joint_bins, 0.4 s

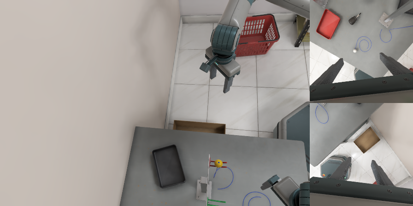R joints 127 56 -112 93 -70 98 -146, 588 -421 230, 0 0 -100, -1 -100 0, 70. L joints 112 6 -100 54 -68 97 -133, 721 28 238, 0 0 -100, 0 -100 0, 128. Torso joints 590. Camera 931 -74 1053, -9 -46 -88, -83 53 -19

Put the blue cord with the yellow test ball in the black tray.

130 100 133 121 124 119 178 111 132 158 129 166 127 126 136 255 128
